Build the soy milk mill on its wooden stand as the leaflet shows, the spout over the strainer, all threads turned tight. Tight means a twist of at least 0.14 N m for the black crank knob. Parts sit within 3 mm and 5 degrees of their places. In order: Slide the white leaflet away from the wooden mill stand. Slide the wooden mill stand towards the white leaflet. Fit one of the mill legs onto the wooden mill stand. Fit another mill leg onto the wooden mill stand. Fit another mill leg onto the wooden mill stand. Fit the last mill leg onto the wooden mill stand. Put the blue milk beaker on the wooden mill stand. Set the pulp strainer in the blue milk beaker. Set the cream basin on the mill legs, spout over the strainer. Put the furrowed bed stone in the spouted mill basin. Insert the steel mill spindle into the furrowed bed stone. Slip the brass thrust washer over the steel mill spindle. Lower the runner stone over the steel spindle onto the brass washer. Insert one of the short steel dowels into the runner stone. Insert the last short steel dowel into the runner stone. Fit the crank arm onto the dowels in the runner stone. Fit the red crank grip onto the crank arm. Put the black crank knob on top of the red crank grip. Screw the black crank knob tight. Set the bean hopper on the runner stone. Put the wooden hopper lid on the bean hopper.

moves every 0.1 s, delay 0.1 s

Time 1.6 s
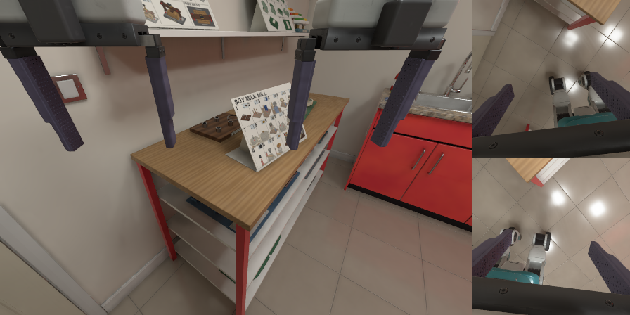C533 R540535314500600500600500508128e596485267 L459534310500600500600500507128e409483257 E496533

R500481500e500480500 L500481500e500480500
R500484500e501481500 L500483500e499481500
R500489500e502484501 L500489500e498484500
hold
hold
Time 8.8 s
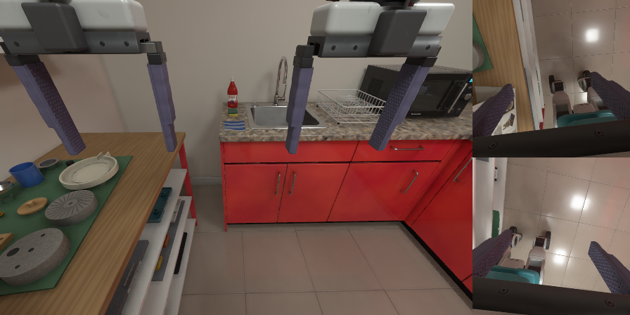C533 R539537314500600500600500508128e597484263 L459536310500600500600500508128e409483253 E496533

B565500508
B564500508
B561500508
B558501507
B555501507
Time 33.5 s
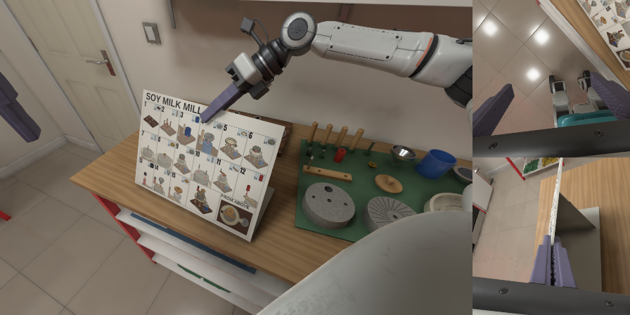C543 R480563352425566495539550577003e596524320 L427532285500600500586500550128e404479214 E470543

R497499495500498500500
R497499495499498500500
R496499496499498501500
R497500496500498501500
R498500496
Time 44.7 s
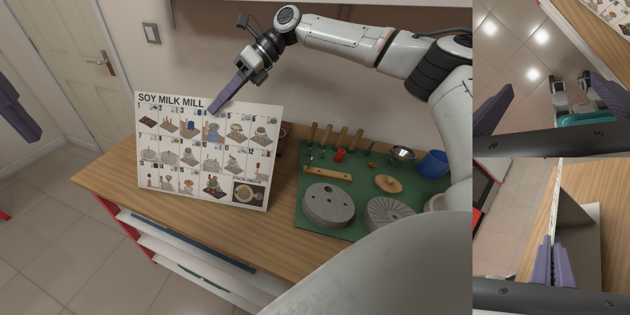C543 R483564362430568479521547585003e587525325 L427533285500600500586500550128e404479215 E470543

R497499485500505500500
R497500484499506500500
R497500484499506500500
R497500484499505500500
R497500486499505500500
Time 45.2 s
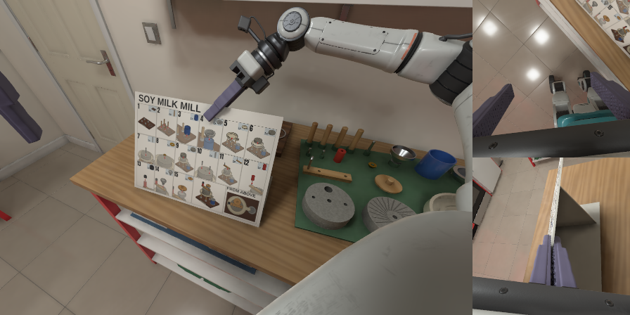C543 R482564354428569488531547583003e594524322 L427533285500600500586500550128e404479215 E470543

R498500487499504500500
R498500490499503500500
R499500493499502500500
R499502496
R499503498500501499500
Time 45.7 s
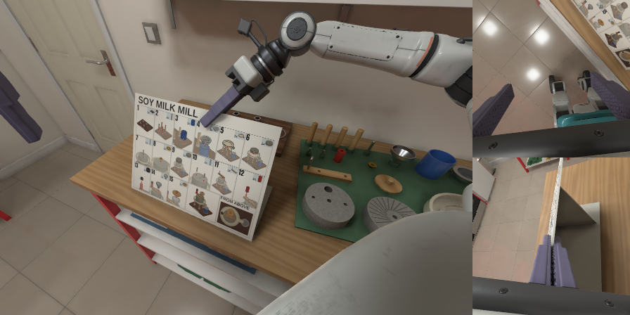C543 R481564349427568493537548580003e597524320 L427533285500600500586500550128e404479215 E470543

R500504499
hold
R500504500
R500504499e500496499
hold
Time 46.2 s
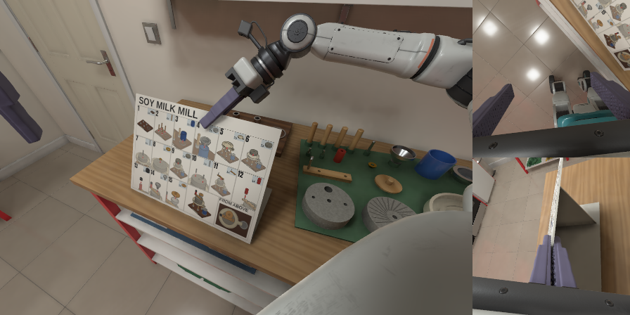C543 R481564349427568493537548579003e597524320 L427533285500600500586500550128e404479215 E470543

hold
R500500500499499500500
hold
hold
hold
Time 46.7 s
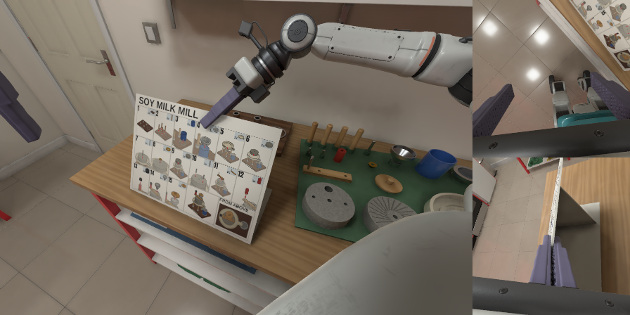C543 R481564348427568492536549579003e597523320 L427532285500600500586500550128e404479215 E470543

R500499500501501500527
hold
hold
hold
hold
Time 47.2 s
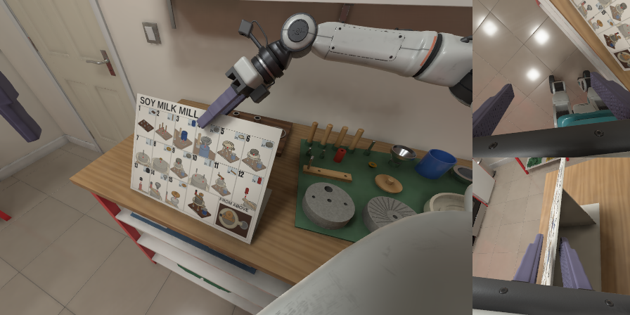C543 R481564348427568493537548579030e597523319 L427532285500600500586500550128e404479215 E470543

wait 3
R499501500501500499500
hold
R499500500
hold
hold
R509494500
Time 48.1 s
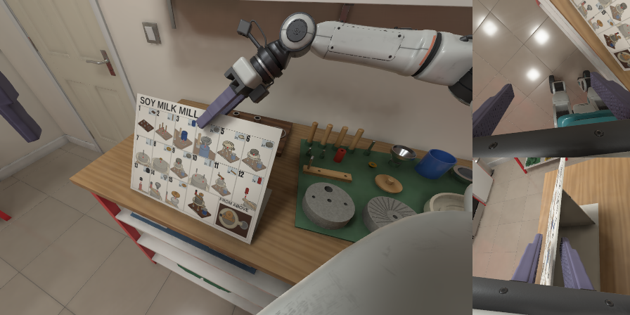C543 R480564349427568494538547580030e597523320 L427532285500600500586500550128e404479215 E470543

R518487500
R523481500
R524478501
R524477502
R525479504500500499500
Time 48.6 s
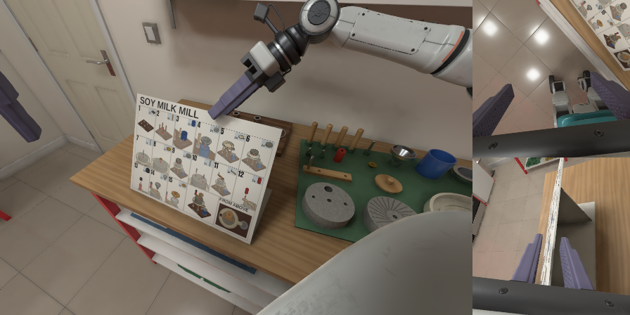C543 R491555349427568494538547580030e604524315 L427532285500600500586500550128e404479215 E470543

R526489510502500497500
R527501518505500496504
R525514525507499494500
R524524530509499492506e501500499
R523529533510500491500e500499500
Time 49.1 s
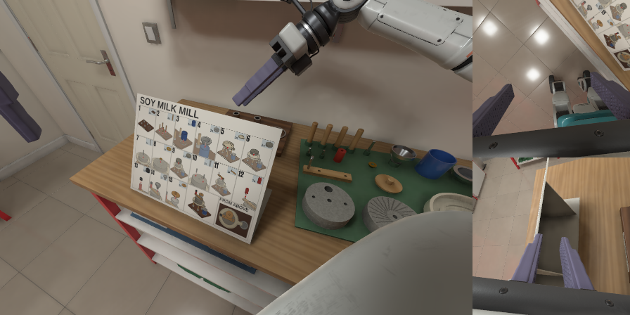C543 R504553356431572498540540583030e607525313 L427532285500600500586500550128e404479215 E470543

R521529534510501491503
R516531534508500493500
R510531535507500494503
R506531536506500495500
R502531535506500495504
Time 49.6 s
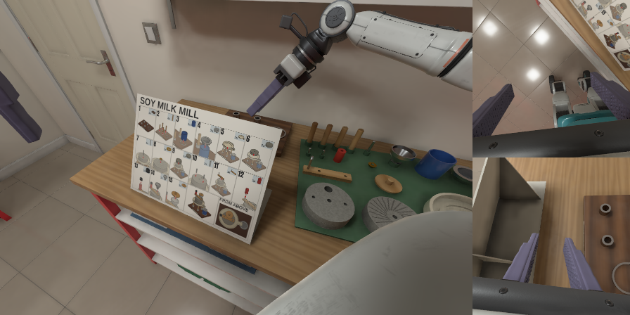C543 R513570375442581510543520588042e604526315 L427533285500600500586500550128e404479215 E470543

R501532535505501495500
R501531536505501496503
R501531536506500496500e479503513
R501531536506500496503e477503513
R500530536506501496500
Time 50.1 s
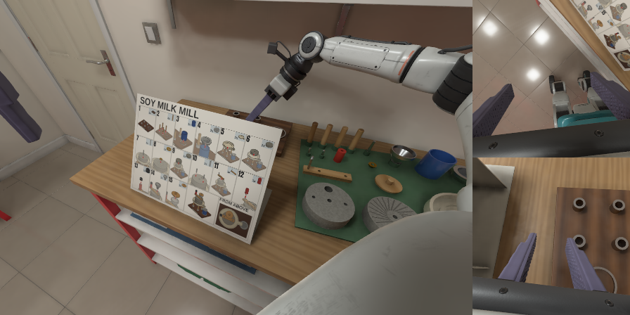C543 R514589396449584518544507590052e591528324 L427532285500600500586500550128e404479215 E470543

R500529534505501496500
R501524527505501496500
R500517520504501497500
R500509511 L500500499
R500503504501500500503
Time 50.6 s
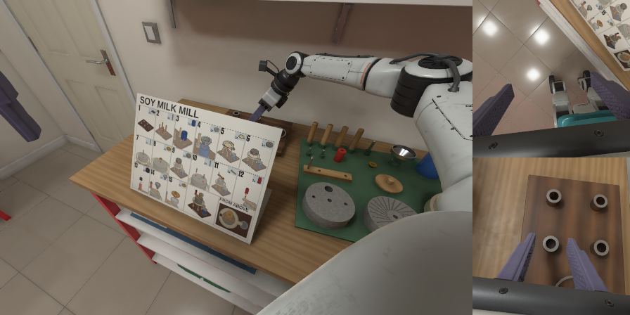C543 R514601411455586525545497589052e580533329 L427532285500600500586500550128e404479215 E470543

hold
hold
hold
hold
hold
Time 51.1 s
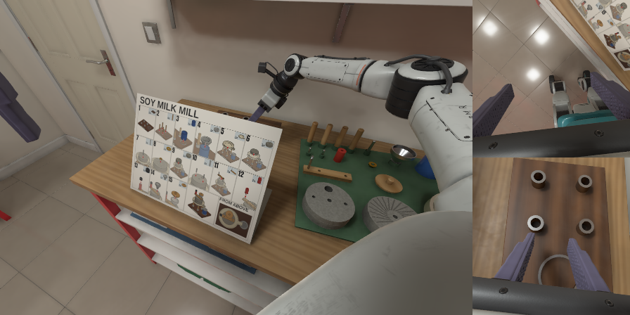C543 R515602411455586525545497589055e581533329 L427532285500600500586500550128e404479215 E470543

R487503498
R475506496500499500500
R469509495500498500500
R472510496500498500500
R481513497
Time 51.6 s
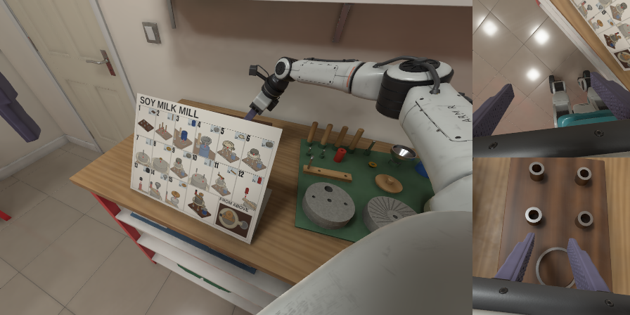C543 R504605409454586525543497590055e574535331 L427532285500600500586500550128e405479215 E470543

R491517498e491504502
R498518500
R500516501
R501511500
hold
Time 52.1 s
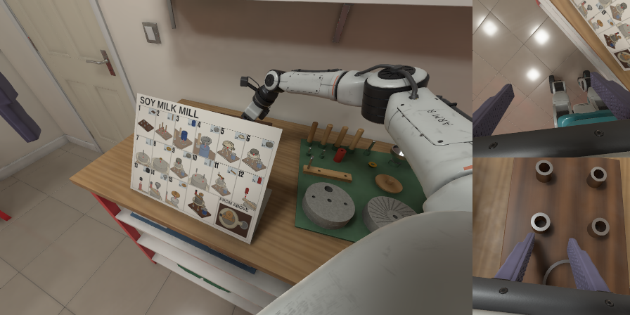C543 R501613409454586524542497590055e571538331 L427532285500600500586500550128e404479214 E470543

hold
R500500500500500500460
R500500500500500500460
R500500500500500500460
R500500500500500500460
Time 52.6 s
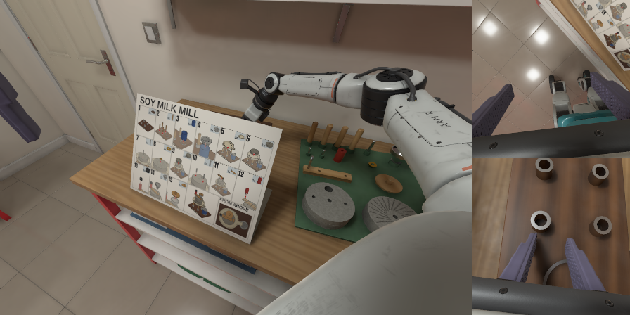C543 R501614409454585524542497590026e571538331 L427532285500600500586500550128e404479214 E470543

R500500500500500500474
hold
hold
hold
hold
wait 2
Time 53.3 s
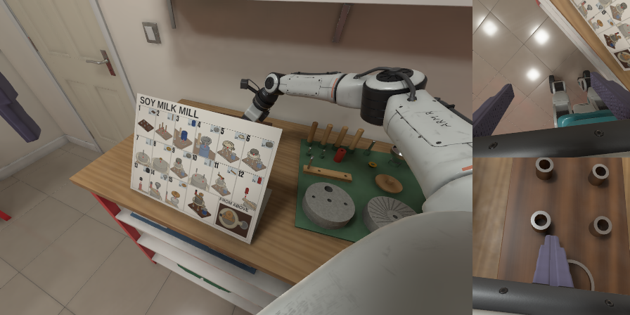C543 R501614409454585524542497590000e571538331 L427532285500600500586500550128e404479215 E470543

hold
R498498495499499500540
R495497490499499501540
R494497488499500502540
R495498489499500502540
R497499494499499501540
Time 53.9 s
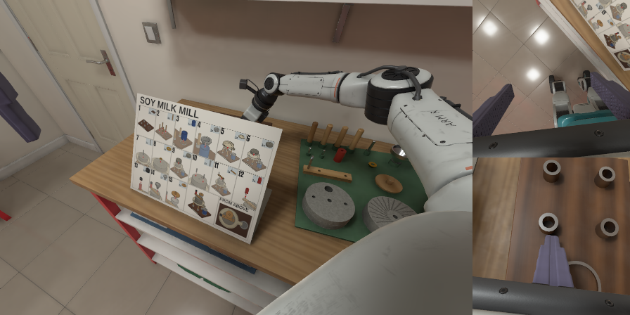C543 R499613405452585523542499591007e574537331 L427532285500600500586500550128e404479215 E470543

R499500498499500500536
hold
hold
hold
R495500503
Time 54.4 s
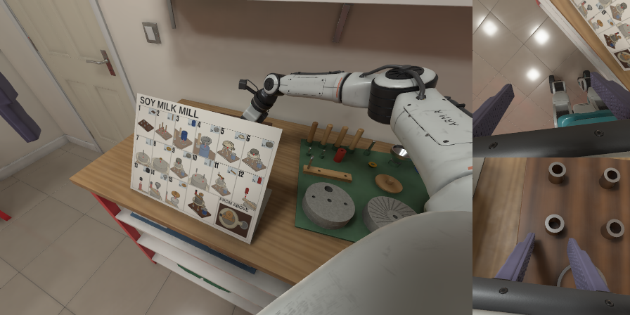C543 R498612404452585522542500591054e574537331 L427532285500600500586500550128e404479215 E470543

R489500506
R486500507
R488500506
R490501505
R491503504
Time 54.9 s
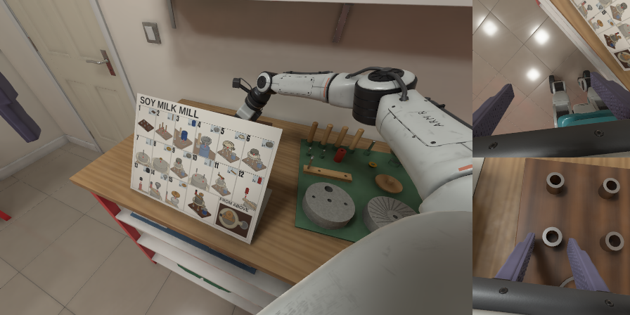C543 R493612407452585522542500591054e568538332 L427532285500600500586500550128e404479215 E470543

hold
hold
hold
R500500501501500500460
R500500501500500500460
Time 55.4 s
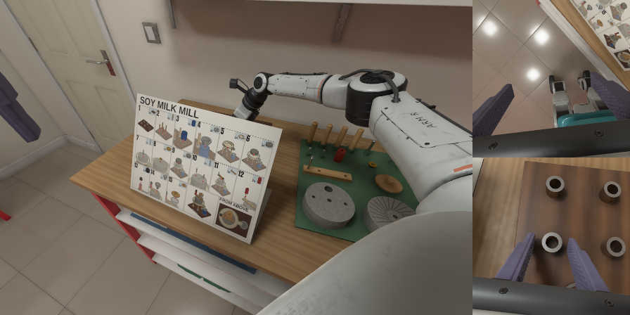C543 R491613407452585522542500591054e565539332 L427532285500600500586500550128e404479215 E470543

R500500500500500500460
hold
R500500500500500500468
hold
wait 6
R505500493
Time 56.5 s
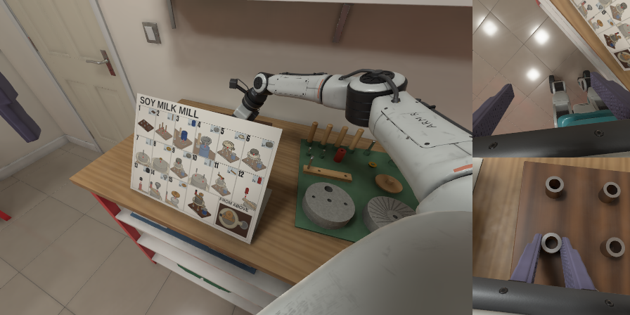C543 R491613407452585522542500591032e565539332 L427532285500600500586500550128e404479215 E470543

R509500486
R512500479e525490496
R514500476e523489495 Le499499500
R514500476e522492494
R514500477e522494494
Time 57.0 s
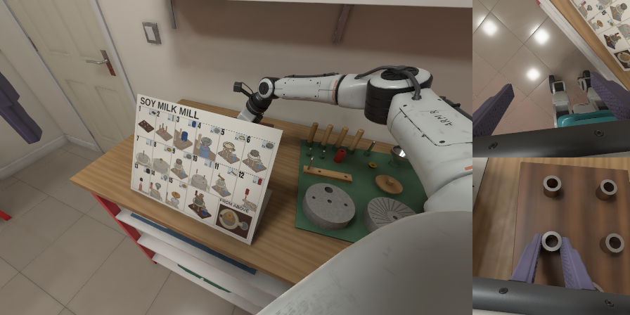C543 R495614401452584524543499590032e576536330 L427533285500600500586500550128e404479214 E470543

R514500477
R514500476
R514500477
R513500477
R514500476
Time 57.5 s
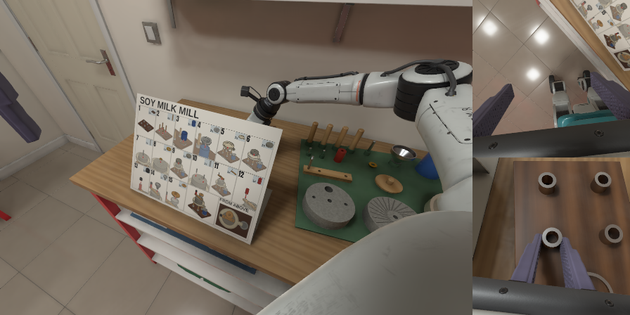C543 R501613392452584524543499590031e587533326 L427533285500600500586500550128e404479214 E470543

R514500476
R514500476
R513500477e516496491
R513500476e515495491
R514501477
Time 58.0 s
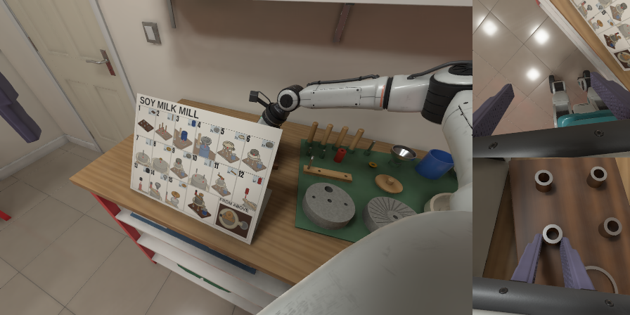C543 R506613383451584524542499591031e596532321 L427533285500600500586500550128e405479214 E470543

R513501476
R508500479
R505500489
hold
hold
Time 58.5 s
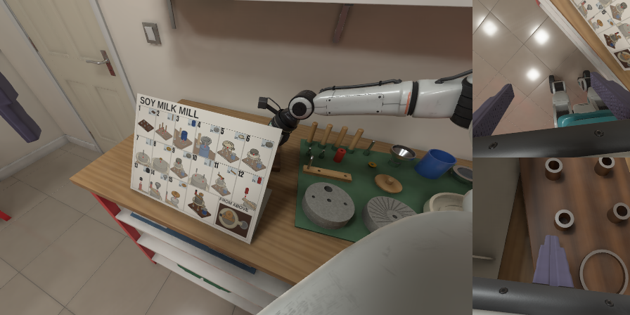C543 R511613374452585523542499591000e602532318 L427532285500600500586500550128e404479215 E470543

R502490499500500500513
R504480499500501500523
R504480505499505499500
R501486513498510498530
R497493524497516497500
